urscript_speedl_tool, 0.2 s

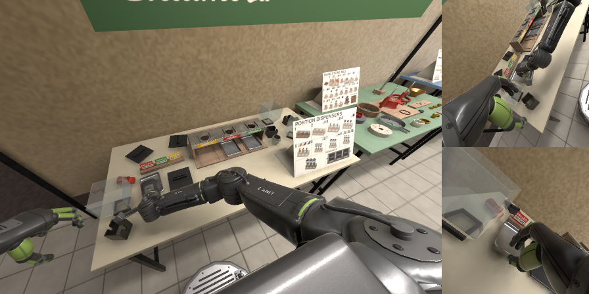R -320 641 339, -15 95 29, -44 -32 84, 17, tips 15 31 124, 24 63 125, 6 63 125, -10 40 66, -21 39 60. L -390 421 97, 0 100 0, -24 0 -97, 59, tips 15 -10 125, 24 -84 125, 6 -84 126, -10 -40 66, -22 -39 60. Base. Head -21 45. Camera 674, 0 70 71, 100 0 0

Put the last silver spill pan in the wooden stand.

speedl(in_tool([0.000, -0.019, 0.055, -0.01, -0.03, 0.01]), a=5) # right
rq_move(235) # right
set_thumb([0.000, 0.013, 0.000]) # right
set_index([0.000, -0.013, 0.000]) # right
set_middle([0.000, -0.010, 0.000]) # right
set_ring([0.000, 0.000, 0.000]) # right
set_little([0.000, 0.000, 0.000]) # right
speedl(in_tool([0.000, 0.000, 0.000, 0.00, 0.00, 0.00]), a=5) # left
rq_move(99) # left
set_thumb([0.000, 0.000, 0.000]) # left
set_index([0.000, 0.000, 0.000]) # left
set_middle([0.000, 0.000, 0.000]) # left
set_ring([0.000, 0.000, 0.000]) # left
set_little([0.000, 0.000, 0.000]) # left
set_base([0.000, 0.000, 0.00])
set_head([0.00, 0.00])
